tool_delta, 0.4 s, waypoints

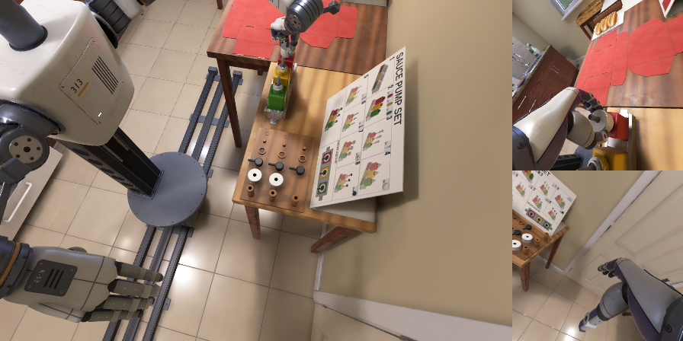R -229 433 13, 0 100 0, 97 0 -23, 96, tips 15 -12 123, 21 106 124, 4 106 125, -13 107 122, -28 104 102. L 85 637 732, -1 100 0, 36 0 -93, 36, tips 15 -20 124, 24 -71 125, 6 -71 125, -10 -42 56, -22 -42 51. Base. Camera 1626, -3 92 40, 100 3 0

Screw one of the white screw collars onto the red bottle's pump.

R500500500t500500500 L501500502501500603485t502483496i499509498m500508498r500500500l500500500
